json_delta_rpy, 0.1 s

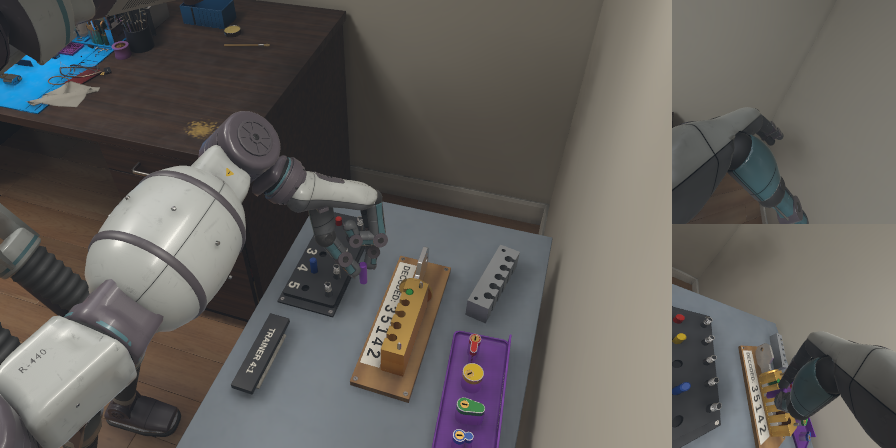R 715 29 967, 32 -27 -91, 79 61 9, 0, tips 21 43 153, 24 70 155, 9 54 81. L 614 531 1296, 78 -27 -57, -23 -96 14, 119, tips 21 13 152, 30 -130 154, 6 -130 154. Camera 884 -542 1642, -24 67 -71, 96 28 -6

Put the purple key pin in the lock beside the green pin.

{"right": {"position": {"x": 14.6, "y": -1.8, "z": -1.5}}}
